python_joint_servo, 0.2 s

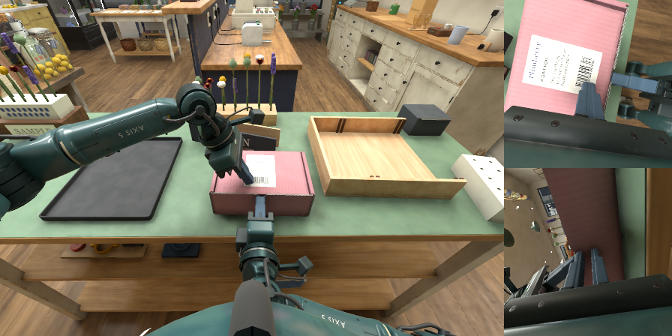R joints 18 15 -72 119 -57 -84 -20, 419 -18 61, 99 -4 -13, -13 1 -99, 13. L joints 78 29 -76 96 -91 75 -27, 471 10 96, 3 -43 -90, -100 2 -4, 0. Torso joints 362. Base. Head 0 42. Camera 112 0 456, 74 0 -67, 0 -100 0
right.servo_j([0.310, 0.268, -1.249, 2.078, -0.992, -1.464, -0.341])
right.gripper.move(0.013)
left.servo_j([1.355, 0.500, -1.330, 1.682, -1.587, 1.314, -0.464])
left.gripper.move(0.000)
torso.move(0.362)
base.move(0.000, 0.000, 0.000)
head.move(0.001, 0.739)

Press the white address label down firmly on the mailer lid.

right.servo_j([0.314, 0.266, -1.244, 2.075, -0.984, -1.462, -0.343])
left.servo_j([1.349, 0.495, -1.333, 1.675, -1.578, 1.318, -0.468])
head.move(0.004, 0.739)
